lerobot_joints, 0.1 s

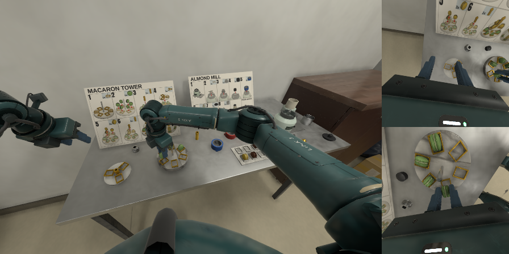R joints 79 3 -86 74 -102 91 125, 476 45 74, 1 -2 -100, -82 -58 0, 20. L joints 43 56 -24 119 -121 101 38, 478 315 192, 47 0 -88, 0 -100 0, 49. Torso joints 344. Base. Camera 114 -14 503, 76 -13 -63, -17 -99 0
{"right_j1.pos": 79.4, "right_j2.pos": 3.3, "right_j3.pos": -85.9, "right_j4.pos": 74.4, "right_j5.pos": -102.2, "right_j6.pos": 91.4, "right_j7.pos": 125.4, "right_grip.pos": 18, "left_j1.pos": 43.1, "left_j2.pos": 56.5, "left_j3.pos": -23.9, "left_j4.pos": 119.1, "left_j5.pos": -121.0, "left_j6.pos": 100.5, "left_j7.pos": 37.7, "left_grip.pos": 45, "t1.pos": 344.2, "forward.pos": 0.0, "left.pos": 0.0, "turn_left.pos": 0.0}

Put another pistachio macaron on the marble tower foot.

{"right_j1.pos": 78.6, "right_j2.pos": 3.5, "right_j3.pos": -86.4, "right_j4.pos": 74.6, "right_j5.pos": -102.8, "right_j6.pos": 90.8, "right_j7.pos": 125.5, "right_grip.pos": 17, "left_j1.pos": 43.1, "left_j2.pos": 56.5, "left_j3.pos": -23.9, "left_j4.pos": 119.1, "left_j5.pos": -121.0, "left_j6.pos": 100.5, "left_j7.pos": 37.7, "left_grip.pos": 45, "t1.pos": 344.2, "forward.pos": 0.0, "left.pos": 0.0, "turn_left.pos": 0.0}
